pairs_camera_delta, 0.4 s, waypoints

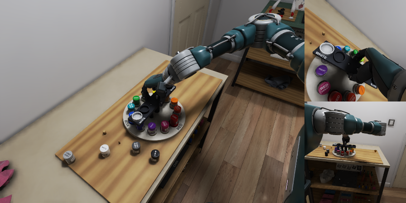R 8 -5 717, 1 71 70, -82 -40 42, 48, tips 15 16 124, 24 79 125, 6 79 125, -10 43 56, -22 42 51. Base. Camera 609, -1 -71 -71

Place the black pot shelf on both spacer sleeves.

position x=+0 y=+7 z=+7 grip=-15 thumb thumb_x=+2 thumb_y=+28 thumb_z=-7 index index_x=-1 index_y=-15 index_z=-3 middle middle_x=+0 middle_y=-15 middle_z=-4 ring ring_x=+0 ring_y=+0 ring_z=+0 little little_x=+0 little_y=+0 little_z=+0 | base forward=+0 left=+0 turn_left=+0.0
